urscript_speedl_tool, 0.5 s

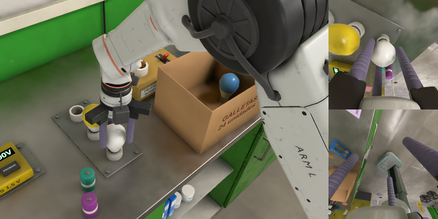R 706 451 874, 0 100 0, 91 0 41, 116. L -61 634 503, -3 100 -4, 98 3 -18, 58. Camera 1595, 7 72 69, 100 -10 0

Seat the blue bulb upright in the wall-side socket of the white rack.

speedl(in_tool([0.000, 0.000, 0.000, 0.00, 0.00, 0.00]), a=5) # right
rq_move(0) # right
speedl(in_tool([0.000, 0.000, 0.001, 0.00, 0.00, -0.02]), a=5) # left
rq_move(69) # left
